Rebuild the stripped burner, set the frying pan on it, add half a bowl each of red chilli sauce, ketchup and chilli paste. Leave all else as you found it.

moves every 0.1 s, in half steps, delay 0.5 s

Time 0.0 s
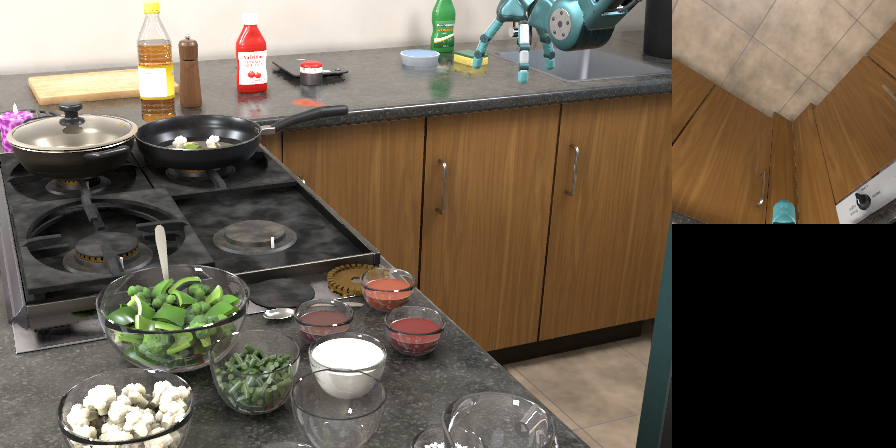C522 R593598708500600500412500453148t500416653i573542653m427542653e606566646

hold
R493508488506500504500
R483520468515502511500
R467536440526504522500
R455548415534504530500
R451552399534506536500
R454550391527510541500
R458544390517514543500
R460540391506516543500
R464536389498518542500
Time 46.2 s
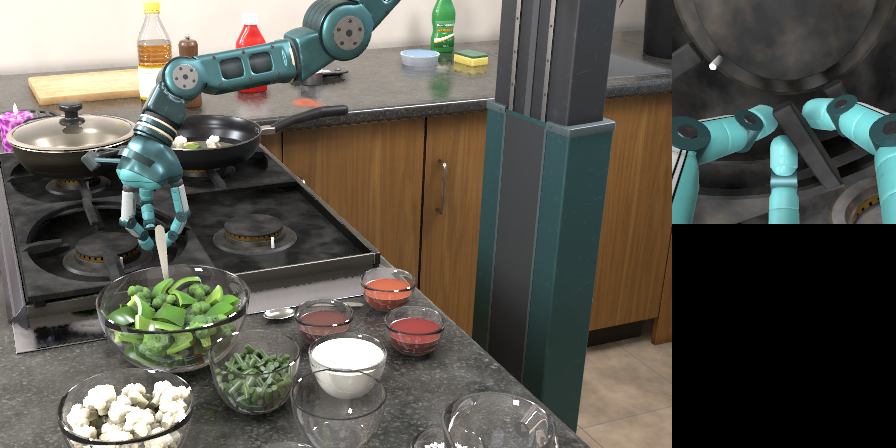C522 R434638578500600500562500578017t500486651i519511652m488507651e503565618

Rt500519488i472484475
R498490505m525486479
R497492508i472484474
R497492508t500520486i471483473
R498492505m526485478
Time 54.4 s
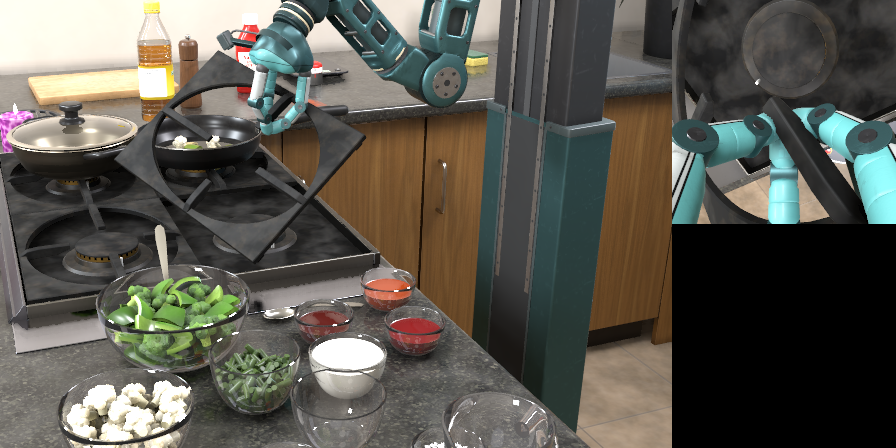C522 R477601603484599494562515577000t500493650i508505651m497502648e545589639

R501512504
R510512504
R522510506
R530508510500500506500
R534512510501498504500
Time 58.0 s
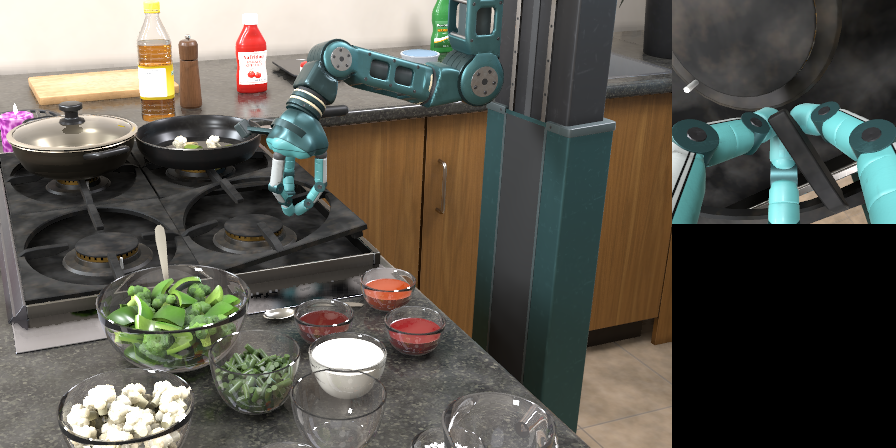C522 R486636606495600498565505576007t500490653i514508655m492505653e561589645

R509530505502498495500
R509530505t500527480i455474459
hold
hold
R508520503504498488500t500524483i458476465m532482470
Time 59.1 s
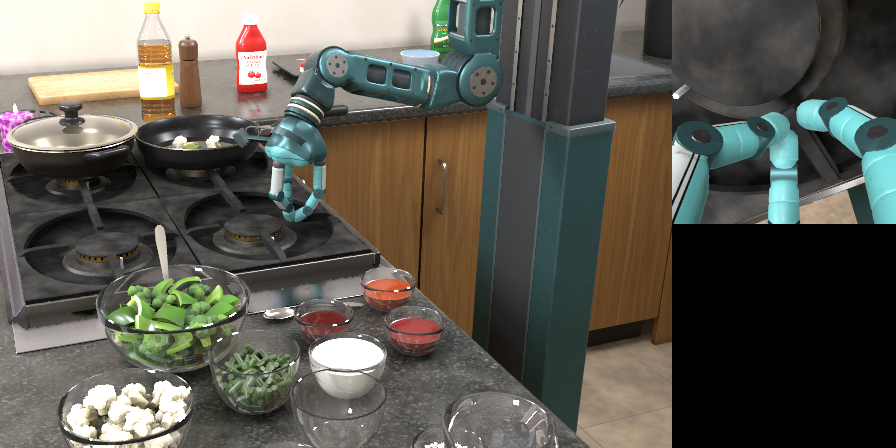C522 R486638606496600499562503578004t500495650i516509655m494503651e559590644

R493458542497504499500t500491500i507504500m493504500
R481460575496504500500t500485500i512507500m488507500
R474466601494504500500t500485500i514508500m487508500
R475468614491506504500
R476468616490506508500
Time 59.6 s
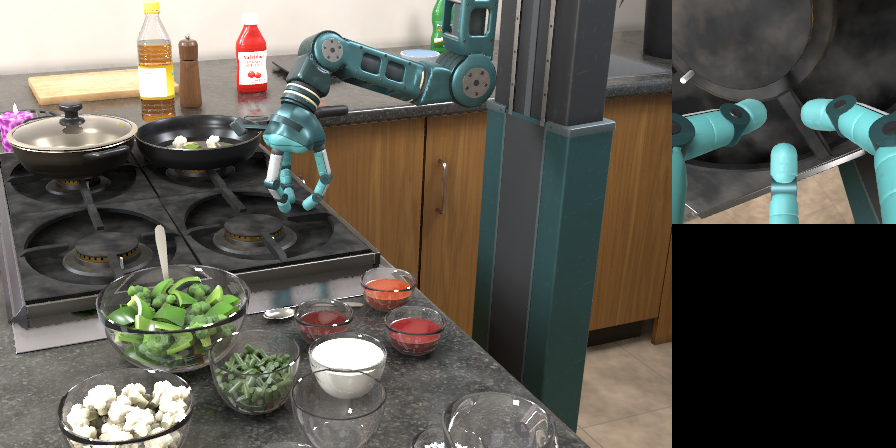C522 R486632607499600500562501578027t500478652i519511652m481511652e558590644

R476470617493504514500
R478470617494504517500
R480472616495506519500
R481476618494508522500
R484480621493510525500
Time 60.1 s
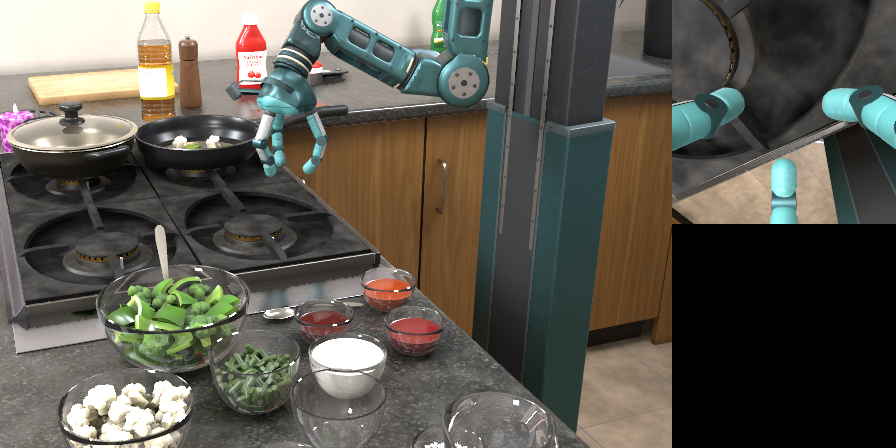C522 R482622627498600494565506576060t500461652i533519652m467519652e556590644

R489484621491514525500
R493490621487520527500
R497500620483526528500
R502512618476534527500
R507522607472538522500
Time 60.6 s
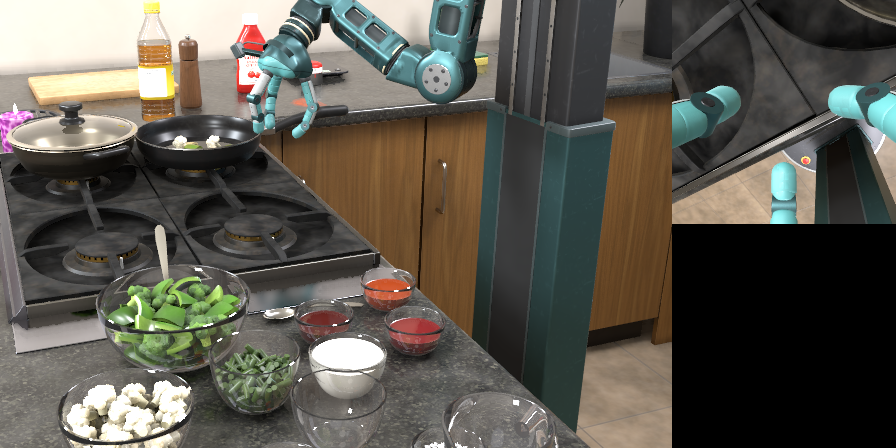C522 R475614658481597487566523571064t500460652i535520652m465520652e550589648

R508526583474536517500
R507522555481528512500
R504514526490514506500
R501504508
R500500500
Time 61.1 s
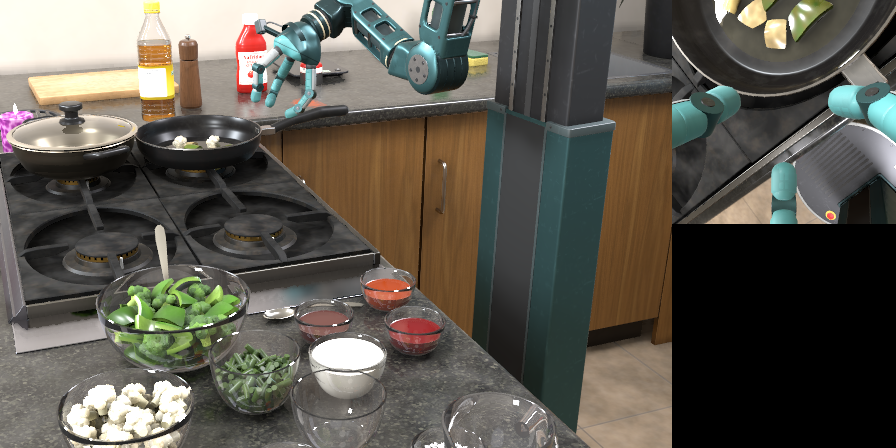C522 R473612690454587479570549552064t500460652i535520652m465520652e548588658

hold
hold
hold
R499502498
hold
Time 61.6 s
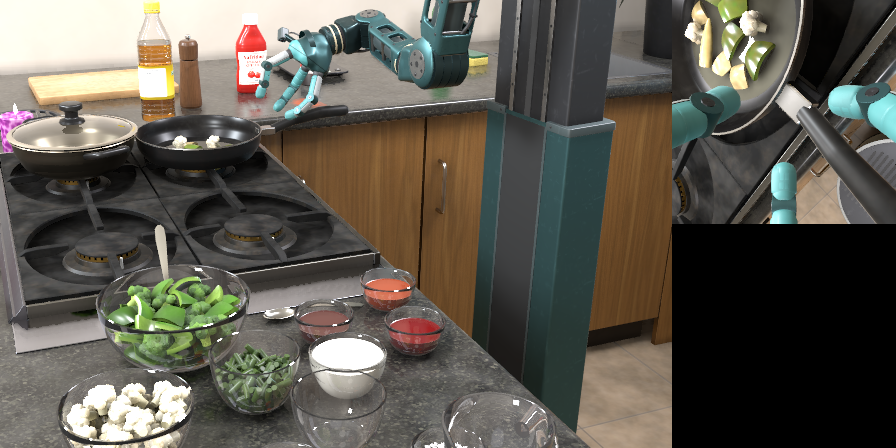C522 R474617703442578477572563529064t500460652i535520652m465520652e549587662

R499502498
hold
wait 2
R500508500500502500500
R502518499
R504530500
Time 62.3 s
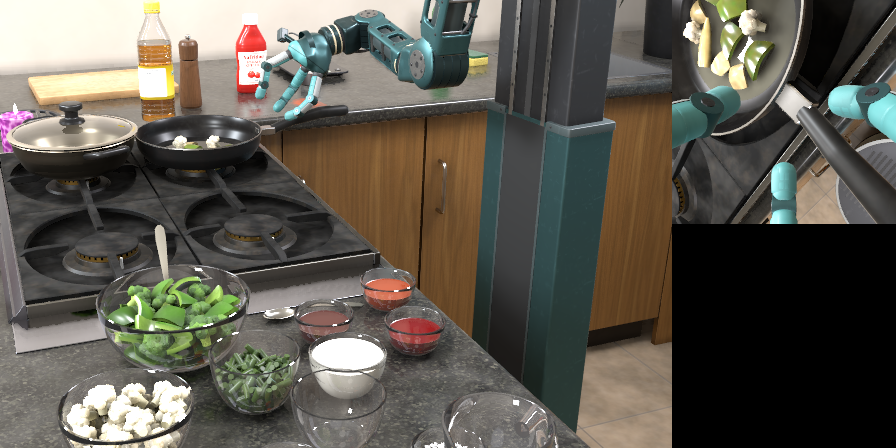C522 R474617703442578477573562529064t500460652i535520652m465520652e549587662

R505536502
R503534501
R502528499499502498500
R502524499
R500522500
R500518500
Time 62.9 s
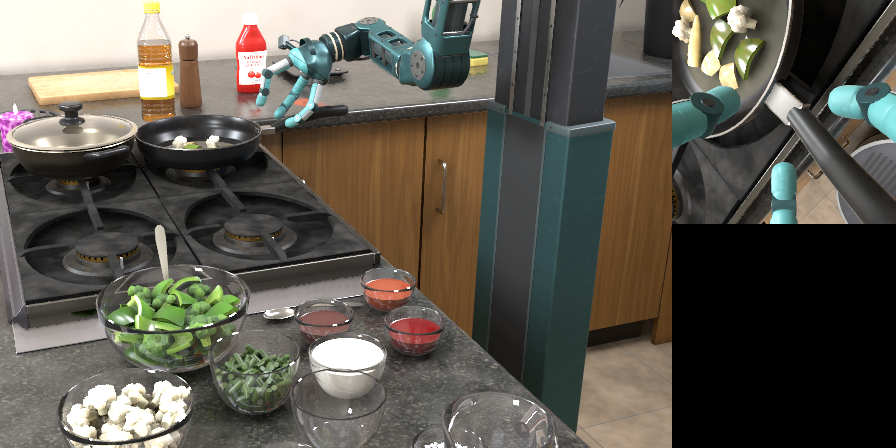C522 R474622703442578478573562529064t500460652i535520652m465520652e549587661

R500512500
R500508500
hold
hold
Rt500503500i498499500m502499500
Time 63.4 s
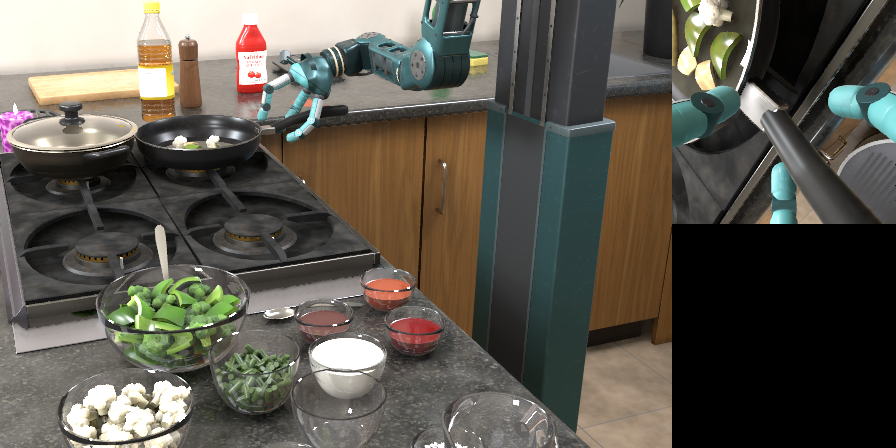C522 R475629703442579478573562528064t500460652i535520652m465520652e549587661

Rt500505500i496498500m504498500
Rt500505500
Rt500505500i496498500m504498500
Rt500505500i496498500m504498500
Rt500505500m504498500
Rt500505500i497498500m504498500
Rt500499500i497498500m504498500
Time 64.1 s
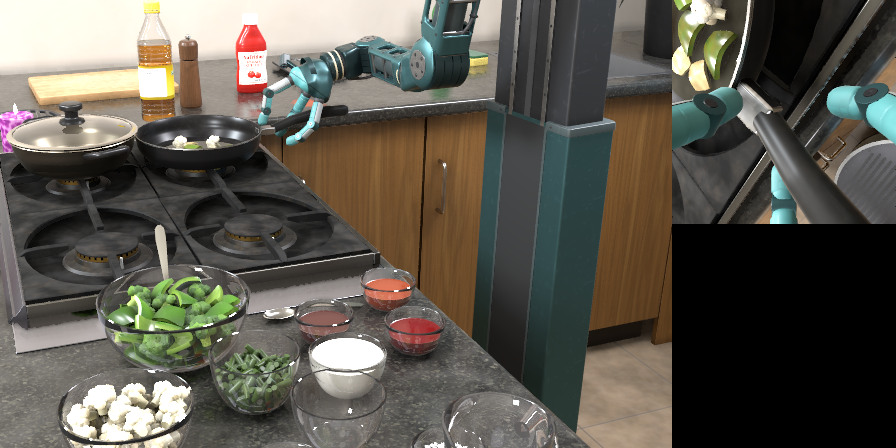C522 R475630703442579478574562528060t500463652i534519652m467519652e549587662

Ri497498501m504498501
Ri497498501m504498501
R500500500i496498500m504498500
Ri495497500m505497500
Ri495497500m505497500
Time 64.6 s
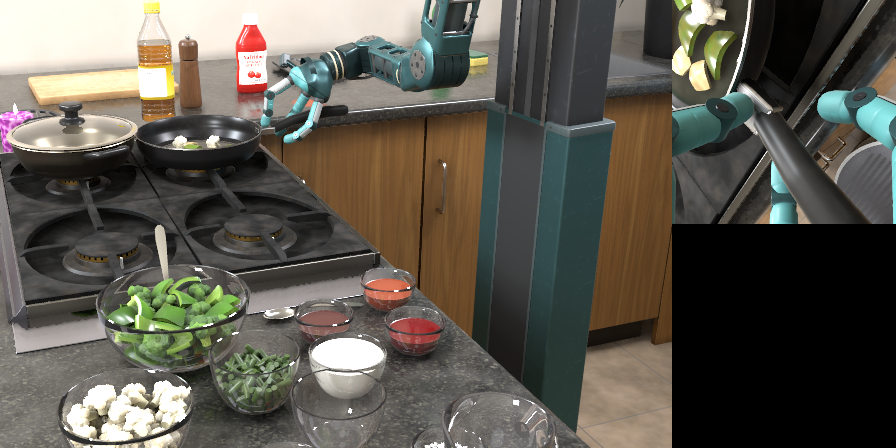C522 R474630703442579478573562528047t500469653i528516652m473516652e549587662

Ri495497500m505497500
Ri495497500m505497500
Ri495497500m505497500
Ri495497500m505497500
Ri495497500m505497500
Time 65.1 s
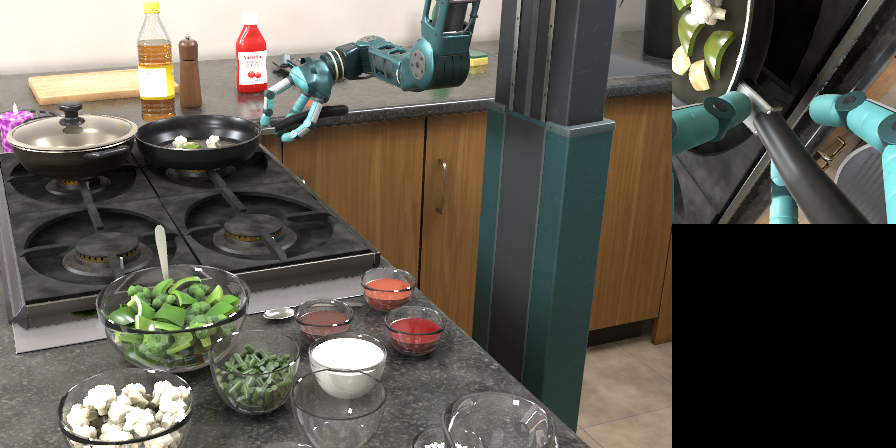C522 R475630703442579478574562528039t500468652i523513653m479512653e549587662

Ri495497499m506497499
Ri495497499m506497499
Ri495497500m503498500
Rm501500499
Rt500506498i493496496m509495495
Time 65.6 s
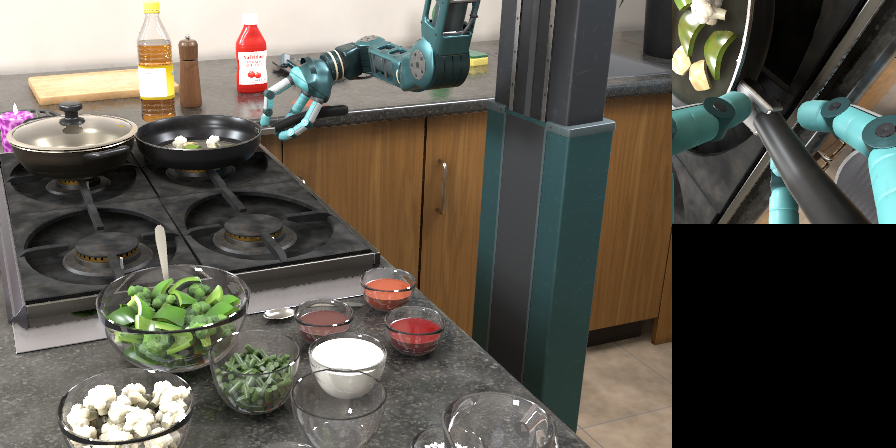C522 R475630703442579478574562528028t500468652i516509653m486508653e549587662

Rt500519493i479488484m524486483
Rt500525490i473484477m530483476
Rt500522490
hold
hold
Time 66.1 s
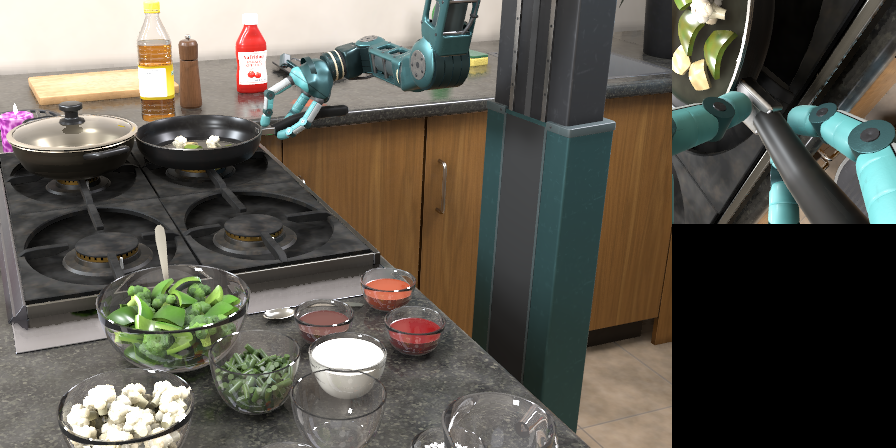C522 R475630703442579478574562528021t500468652i510506653m490506653e549587662

Rt500522491
hold
R503496501
hold
hold
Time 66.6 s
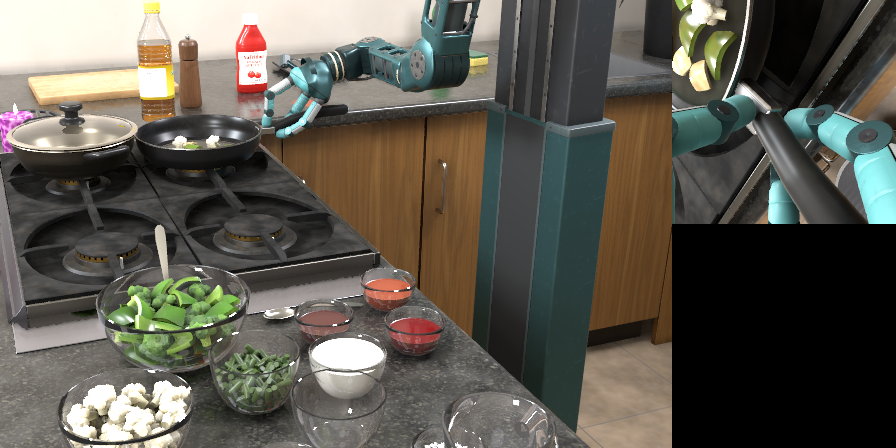C522 R474630703442578477573563528015t500471651i508504651m492504652e549587662

hold
R502498499501500502500
R502496499498500505500
R502494499497498510500i475486480m528485477
R503490501496498512500
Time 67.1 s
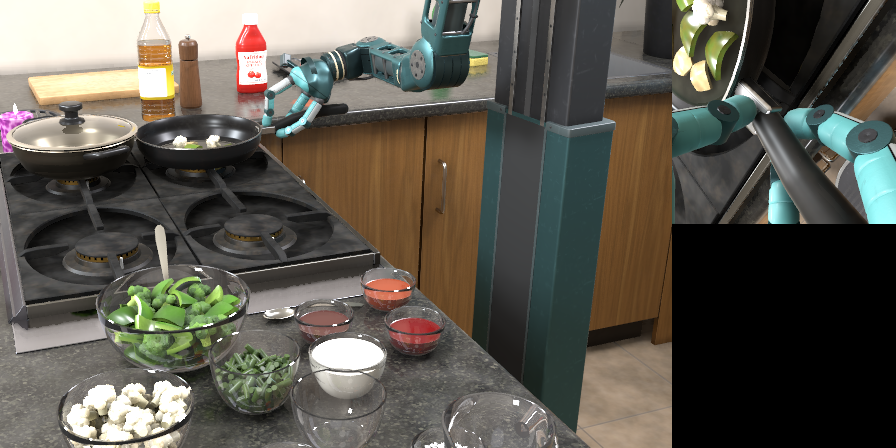C522 R475630703442578477573563528014t500471651i508504651m492504652e549587662

R504482500496500512500
R503472497496500512500t500524489i472484476m531483473
R506464489497498510500t500527486i469483472m534481468
R510460481498496505500t500530485i467481468m536480464
R514462464497494508500m537480463
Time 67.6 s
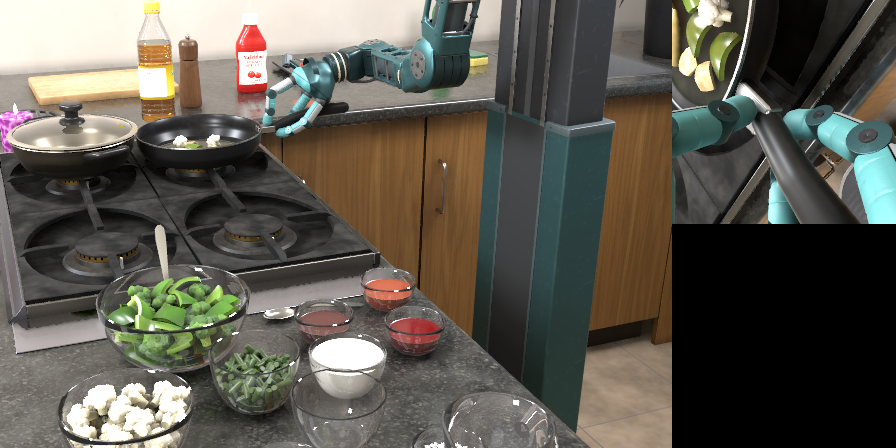C522 R475630703438575476570566527013t500471651i507504651m493504652e549587662

R520474449497492508500m537480464
R528488430497490508500m536480464
R529494422497488508500
R530498414496486506500
R530496414498488505500m537480463
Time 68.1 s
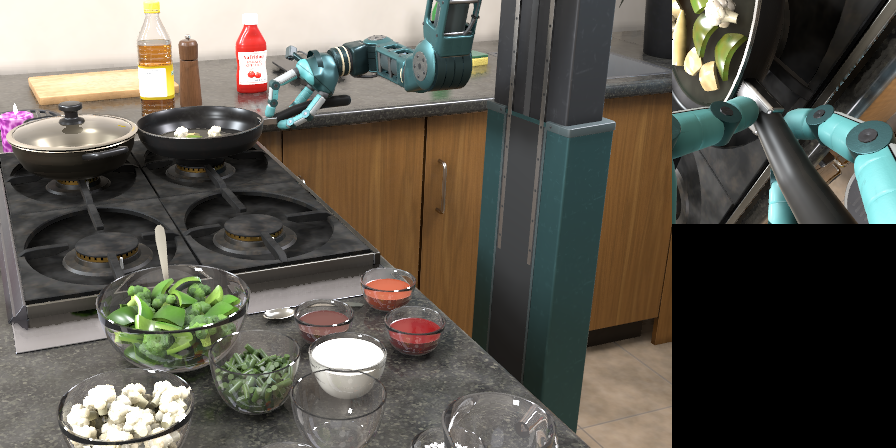C522 R476624701436573475568569527013t500473651i507504651m493504652e551588660

R532496414498488505500m537480463
R531496416496488506500i467482468m537480463
R531496416496488506500i467482468m537480463
R531496416496488506500i467482468m537481463
R531498416497488503500i467482468m537481463
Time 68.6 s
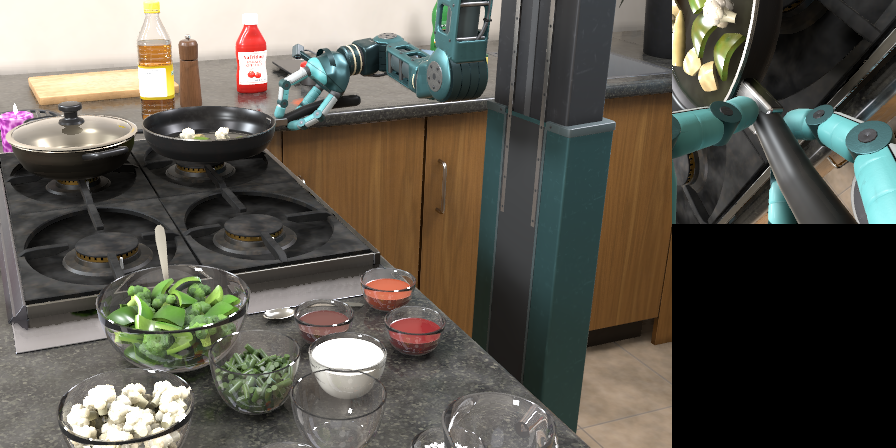C522 R482621683438572469564570533013t500473651i507504651m493504652e556589647

R531498416497486503500i467482468m537481463
R529498417495488504500i467482468m537481463
R529498417496488506500m537481463
R528500426496488506500i467482469m537481463
R524504436495490504500i467482469m537481463
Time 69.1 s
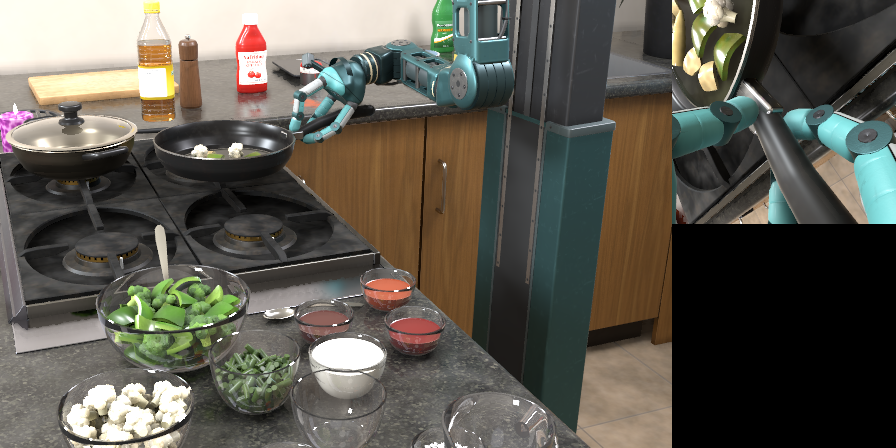C522 R490621660441572462560570539013t500473651i507504651m493504652e564588630

R517510452495494504500i467482469m537481463
R513516467495496504500i467482469m537481463
R507516480i467482469m537481463
R506512487495498504500i467482469m537481463
R503504492i467482469m537481463
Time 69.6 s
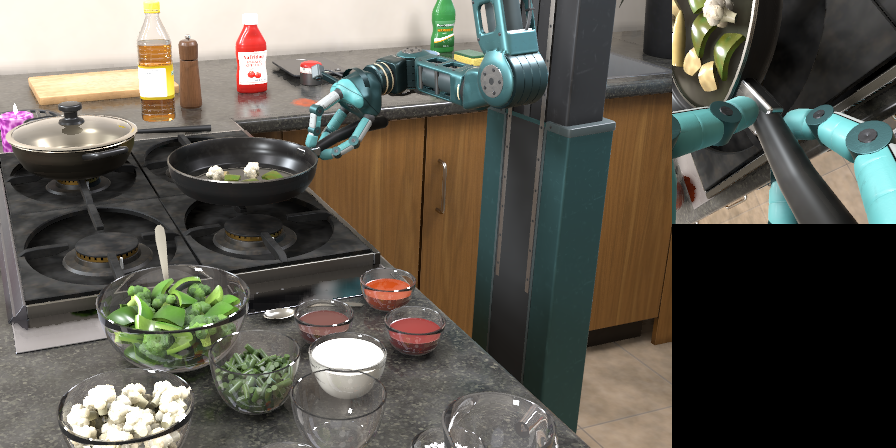C522 R498622639446572456555570546013t500473651i507504651m493504652e575584618

R501498497496500506500i467483469m538481463
R500496500494500507500t500529484i467483469m538481462
Ri467483469m538481462
Ri467483470m538482463
R501494502496500506500i467483470m538482463
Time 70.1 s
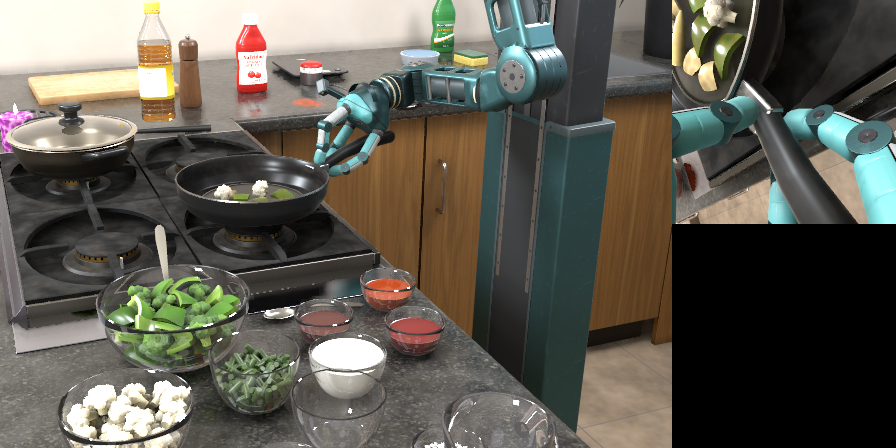C522 R501626630448572454554570547013t500473651i507504651m493504652e581581615

Ri467483470m538482463
R500500500t500529485i467483470m538482463
R499508498i467483470m538482463
R499510498i467483470m538482463
R499510498i467483470m538482463
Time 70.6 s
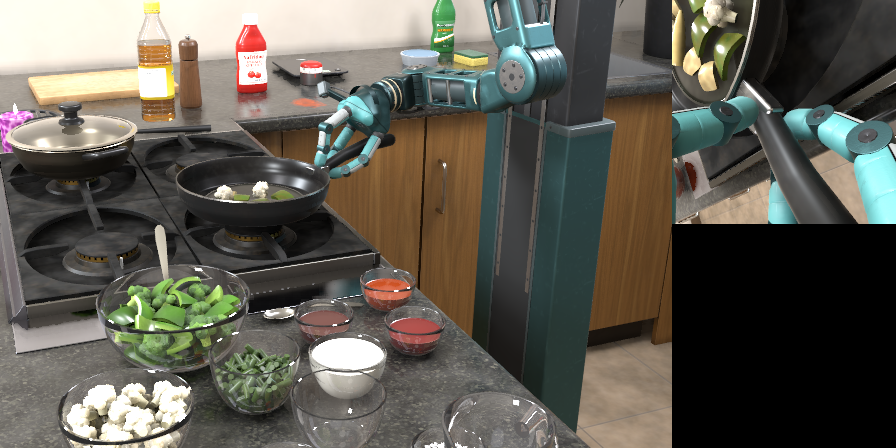C522 R501627629447571453553571547013t500473651i507504651m493504652e580581615

R499508498i467483470m538482463
R500506500i467483469m538482462
R500504500497500503500i466483470m538482462
R500500500500500500500i466483470m538482462
R500500500504500494500t500515494i481491487m523490484
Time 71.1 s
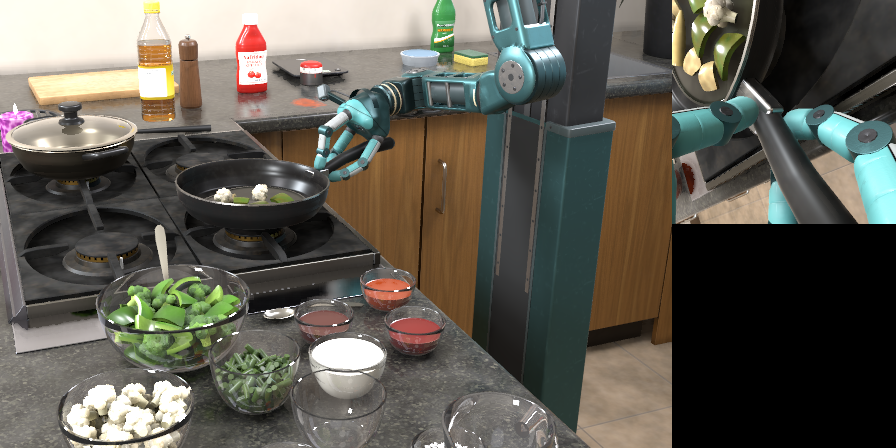C522 R500628629447570453552571547013t500473651i507504651m493504652e580582615

R500498500505500496500t500501500i499500500m501500500
R502498499503500497500t500499500i501500500m499500500
R502500499503500497500t500499500i501501500m499501500
R499500498502500495500t500499499i501501499m499501499
R499498498504500494500t500499500i502501499m498501499
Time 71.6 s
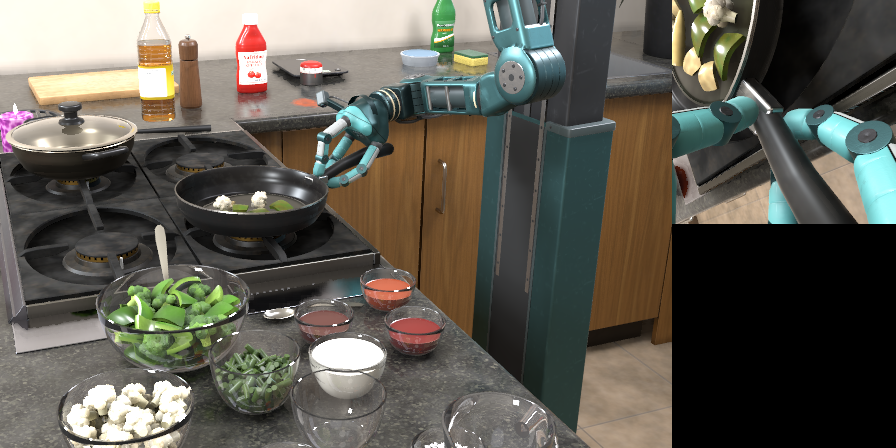C522 R500631629447571454553570547013t500473651i507504651m493504652e581582616

R500498500505500496500t500491501i512507500m488507500
R500498500503500497500t500482501i525514500m476514499
R500498500503500497500t500480501i526515501m475515500
R500496500t500482500i521512500m478512500
R500494500502500499500t500483500i516509500m483510500
